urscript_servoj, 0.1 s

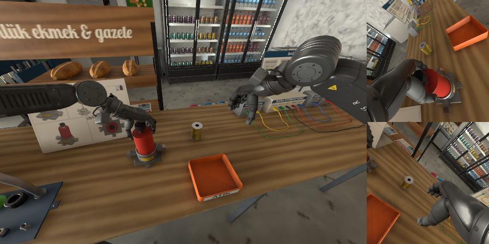R joints 112 62 -73 112 -98 84 -142, 508 -253 245, 0 0 -100, 98 21 0, 77, tips 15 1 124, 21 93 125, 4 93 125, -12 94 122, -27 95 107. L joints 131 39 -123 96 130 -42 -29, 539 110 143, 0 0 -100, -40 92 0, 68, tips 13 -6 124, 21 -89 125, 3 -89 125, -13 -82 122, -28 -83 110. Torso joints 170. Base. Camera 178 -10 500, 76 -10 -64, -11 -99 2
servoj([1.9490, 1.0790, -1.2674, 1.9533, -1.7070, 1.4708, -2.4730]) # right
rq_move(51) # right
set_thumb([0.015, 0.001, 0.124]) # right
set_index([0.021, 0.093, 0.125]) # right
set_middle([0.004, 0.093, 0.125]) # right
set_ring([-0.012, 0.094, 0.122]) # right
set_little([-0.027, 0.095, 0.107]) # right
servoj([2.2853, 0.6836, -2.1440, 1.6771, 2.2608, -0.7355, -0.4986]) # left
rq_move(75) # left
set_thumb([0.013, -0.006, 0.124]) # left
set_index([0.021, -0.089, 0.125]) # left
set_middle([0.003, -0.089, 0.125]) # left
set_ring([-0.013, -0.082, 0.122]) # left
set_little([-0.028, -0.083, 0.110]) # left
set_torso([0.170])
set_base([0.000, 0.000, 0.0000])

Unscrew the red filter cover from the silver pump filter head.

servoj([1.9500, 1.0795, -1.2666, 1.9544, -1.7069, 1.4719, -2.4725]) # right
set_index([0.021, 0.092, 0.125]) # right
set_ring([-0.012, 0.093, 0.122]) # right
set_little([-0.027, 0.095, 0.108]) # right
servoj([2.4713, 0.6097, -2.3676, 1.8115, 2.1076, -0.5194, -0.0226]) # left
rq_move(115) # left
set_thumb([0.018, -0.040, 0.119]) # left
set_index([0.020, -0.067, 0.124]) # left
set_middle([0.004, -0.076, 0.124]) # left
set_ring([-0.013, -0.078, 0.121]) # left
